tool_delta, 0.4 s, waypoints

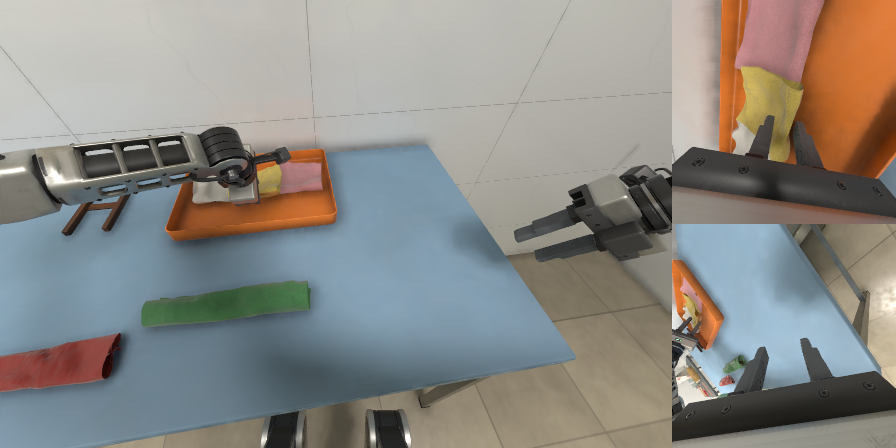R 314 328 246, -54 82 19, 77 57 -28, 46. L -190 399 460, -9 83 55, 13 55 -82, 28. Base. Head 0 49. Camera 442, 0 75 66, 100 0 0

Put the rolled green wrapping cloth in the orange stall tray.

L500503449488500500510 B500500500 E500500
